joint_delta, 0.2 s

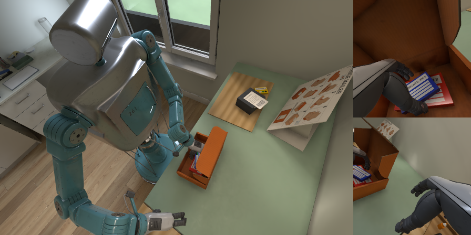R joints 1 42 12 120 60 -74 0, 424 -321 932, 1 22 -97, 95 30 8, 83, tips 15 -2 125, 21 96 126, 4 96 125. L joints 26 0 -58 94 -17 -86 80, 436 -36 807, 7 -20 -98, -94 -33 0, 76, tips 15 -1 124, 21 -92 125, 4 -93 125. Torso joints 332. Base. Camera 546 -277 1638, -34 43 -84, 89 43 -15

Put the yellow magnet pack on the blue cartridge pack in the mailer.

R500500500500500500500501t500500500i500500500m500500500 L511498502558508438480499t500500500i500500500m500499500 B500500500
